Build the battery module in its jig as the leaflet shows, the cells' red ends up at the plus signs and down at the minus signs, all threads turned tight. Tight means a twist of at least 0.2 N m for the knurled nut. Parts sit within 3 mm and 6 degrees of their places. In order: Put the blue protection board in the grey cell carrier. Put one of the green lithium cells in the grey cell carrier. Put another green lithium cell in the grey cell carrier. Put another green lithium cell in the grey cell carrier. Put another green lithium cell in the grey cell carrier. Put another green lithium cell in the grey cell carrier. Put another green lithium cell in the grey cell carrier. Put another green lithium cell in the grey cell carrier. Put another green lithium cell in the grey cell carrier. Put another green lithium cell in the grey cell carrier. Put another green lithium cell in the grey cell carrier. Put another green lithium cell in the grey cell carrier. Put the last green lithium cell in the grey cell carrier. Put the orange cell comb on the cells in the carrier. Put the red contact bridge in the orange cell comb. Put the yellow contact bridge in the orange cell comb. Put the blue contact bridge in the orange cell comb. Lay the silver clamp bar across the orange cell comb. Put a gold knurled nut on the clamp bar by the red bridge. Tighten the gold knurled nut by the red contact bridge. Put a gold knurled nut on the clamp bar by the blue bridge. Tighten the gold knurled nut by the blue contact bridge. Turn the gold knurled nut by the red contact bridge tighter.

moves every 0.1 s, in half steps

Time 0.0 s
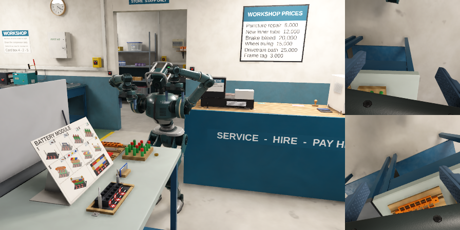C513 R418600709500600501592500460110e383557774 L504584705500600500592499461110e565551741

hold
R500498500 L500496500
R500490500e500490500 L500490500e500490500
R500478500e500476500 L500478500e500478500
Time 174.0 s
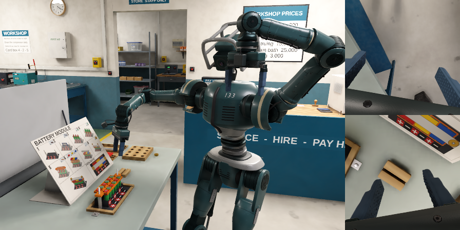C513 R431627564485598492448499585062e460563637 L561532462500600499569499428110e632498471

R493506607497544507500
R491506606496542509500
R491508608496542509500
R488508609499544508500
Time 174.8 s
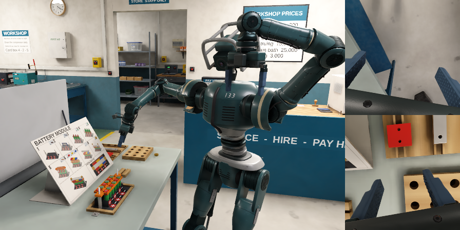C513 R425631608469595504508499600062e483552662 L561532462500600499569499428110e632498472

R454528542500524504500
R438532511501514503500
R420530491501510503500
R425530484501506503500
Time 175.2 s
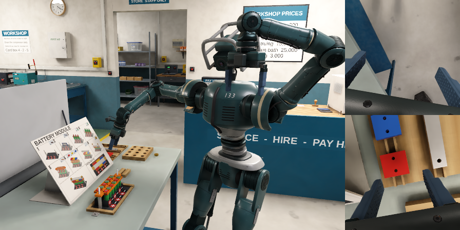C513 R411638610468594507519499598062e477555658 L561532462500600499569499428110e632498472

R452532486
R477526493
R493512497
hold
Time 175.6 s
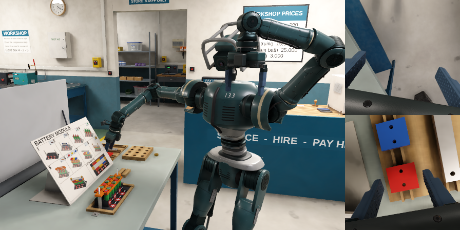C513 R406642609467594508519498598062e472558653 L561532462500600499569499428110e632498472

hold
R501512498
R498524499
R498528499
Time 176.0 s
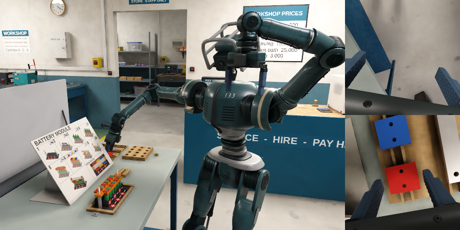C513 R406645609467594508519499598062e471559652 L561532462500600499569499428110e632498472

R500522500
R500514500
hold
R500500500
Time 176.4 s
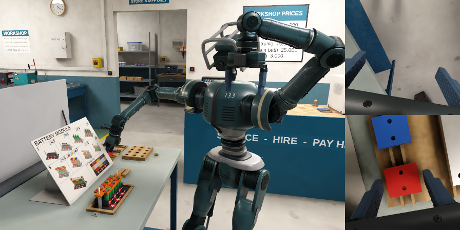C513 R406648609467594508519498598062e470560651 L561532462500600499569499428110e632498472

R502500501500500500460
R500500500500500500460
R500500500500500500460
R500500500500500500460
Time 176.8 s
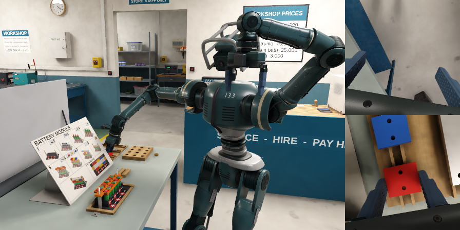C513 R406648609467594508519498598050e470560651 L561532462500600499569499428110e632498472

R500500500500500500490
R500498500500500500490
R500498500500500500490
hold
R500500500
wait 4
R509480499
R520458497
R545442494500496500500
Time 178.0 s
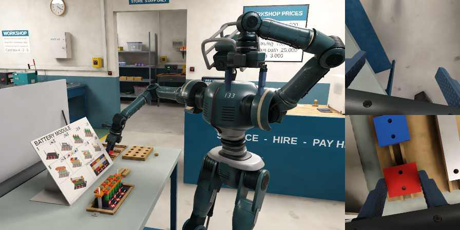C513 R408643608467594508519498598050e472558653 L560532462500600499569499428110e632498472

R570440486500492500500
R574446464500484500500
R565454437500474500500
R548466414500464500500
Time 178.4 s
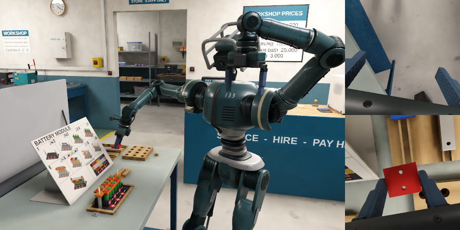C513 R422632601466594504507499600050e478554658 L561532462500600499569499428110e632498472

R532476399499458497500
R521484390499456497500
R515488388500456500500
R511492388499456502500
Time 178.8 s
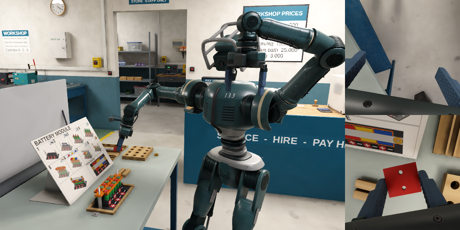C513 R428628578468594493475499597050e470559651 L561532462500600499569499428110e632498472

R506492389500458500500
R505494386500456500500e450522429
R505494386498456499500
R504494390498458499500
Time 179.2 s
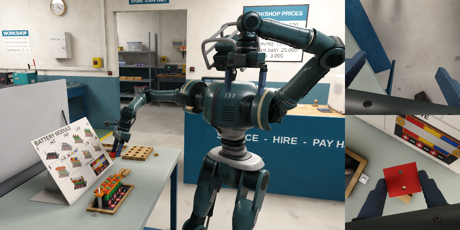C513 R429626553472594482445499584050e459564636 L561532462500600499569499428110e632499472

R506496391500458500500
R504494390499458502500
R504494388499456502500
R506494391500458500500
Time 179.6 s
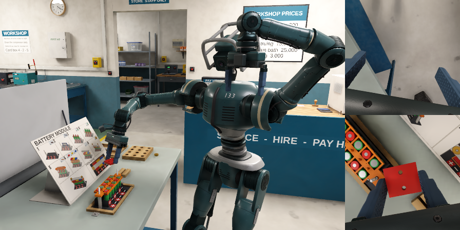C513 R430626530479594475422499562050e453568617 L561532462500600499569499428110e632499472

R506494391498458499500
R506496391498458499500
R506502391500458500500e496500398
R507510393499464502500
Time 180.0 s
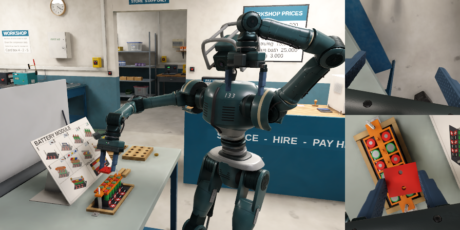C513 R431625506489595470406500535050e450570596 L561532462500600499569499428110e632498472

R504516401499472502500
R504528429500484500500
R500532461500494500500
R499522487
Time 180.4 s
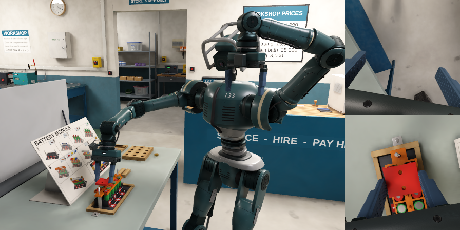C513 R432631490493595469402500521050e453572580 L561532462500600499569499428110e632498472

R499506497
hold
hold
R501510503
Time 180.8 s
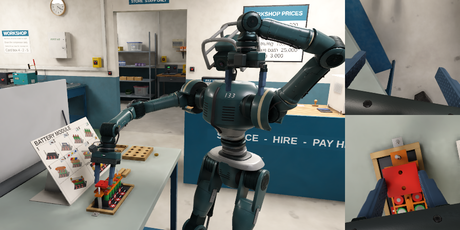C513 R432632489493595468402500521050e453572579 L561532462500600499569499428110e632498472

R501518503
R499520502498500499500
R500516500
R500510500
